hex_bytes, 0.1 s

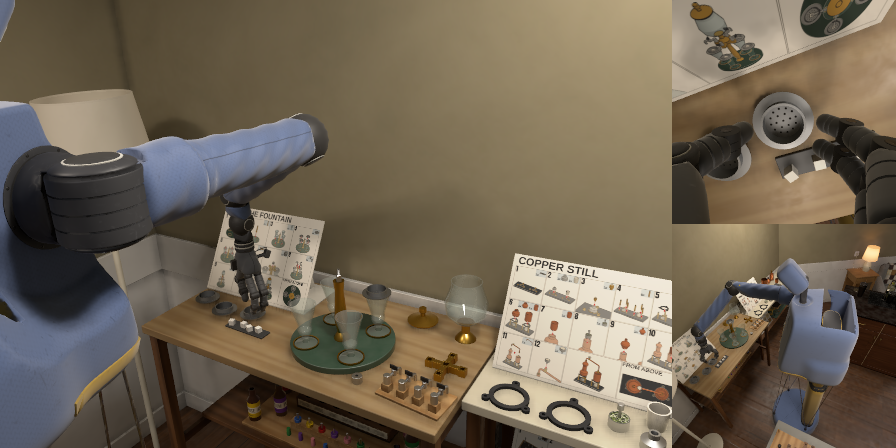R -316 839 1591, 0 100 -1, 56 -1 -83, 67, tips 0 -45 176, 15 45 178, -15 44 178. Base. Camera 891, -2 35 94, 100 6 0

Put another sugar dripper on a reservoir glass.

8097F88538008008008E7800800800800800800800800800800800800
